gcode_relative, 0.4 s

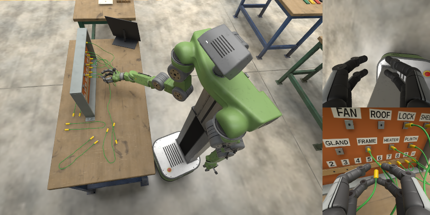R 474 -652 988, 85 -49 -20, -49 -87 2, 22, tips 18 -19 146, 18 19 147, -18 8 143, -18 -10 144. L -146 274 571, -27 11 -96, 96 1 -27, 40, tips 18 28 147, 18 -28 147, -18 -28 147, -18 28 147. Base. Camera 485 329 2112, -26 -42 -87, -92 39 8

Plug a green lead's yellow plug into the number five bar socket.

T1 G91 G1 X5.7 Y-8.4 Z-38.4 A2.7 B3.5 C14.1 S22.3
T2 G91 G1 X-0.5 Y-0.2 Z0.0 A0.0 B0.0 C0.0 S40.3
